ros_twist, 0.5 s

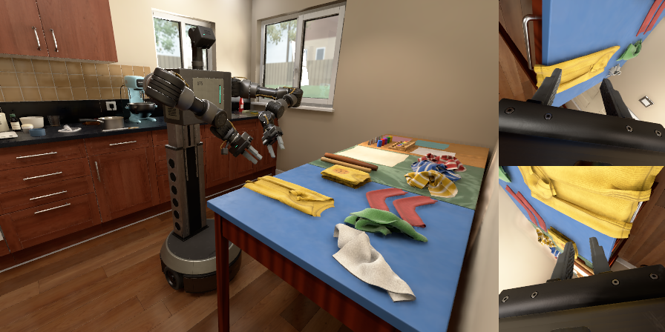R 523 -88 957, 63 43 -65, -71 0 -70, 25. L 523 83 956, 64 -42 -64, 71 0 71, 61. Base. Camera 1105 -887 1266, -58 74 -33, 78 62 2

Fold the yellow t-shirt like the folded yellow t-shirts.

right_twist: {linear: {x: 0.000, y: 0.000, z: 0.000}, angular: {x: 0.00, y: 0.00, z: 0.00}}
right_gripper: {position: 0.025}
left_twist: {linear: {x: -0.001, y: 0.002, z: 0.000}, angular: {x: 0.00, y: 0.00, z: 0.00}}
left_gripper: {position: 0.061}
cmd_vel: {linear: {x: -0.001, y: 0.000}, angular: {z: -0.271}}
